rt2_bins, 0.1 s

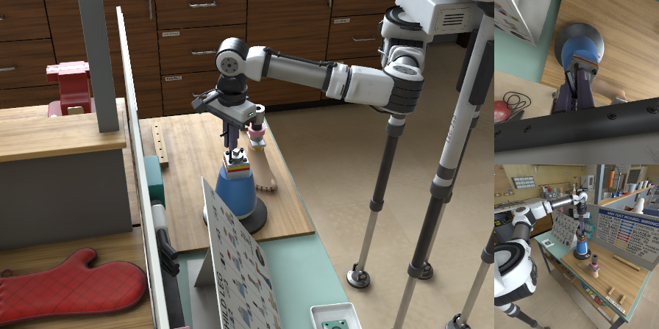R 756 205 1063, 1 -1 -100, 57 -82 1, 4. Base. Camera 988 1281 1865, -19 -76 -62, -97 23 3

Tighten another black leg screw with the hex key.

0 128 128 128 128 128 83 255 128 128 128
